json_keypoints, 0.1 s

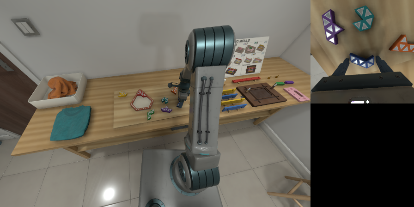R 500 -22 32, 0 0 -100, 100 -8 0, 82. Camera -1 151 651, 61 1 -79, 1 -100 0
{"arm": {"points": [500.4, -22.3, 151.6, 449.3, -18.3, 31.8, 550.5, -26.3, 31.4]}}

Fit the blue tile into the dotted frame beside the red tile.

{"arm": {"points": [500.4, -22.0, 149.8, 449.9, -18.0, 30.0, 550.0, -26.0, 29.6]}}
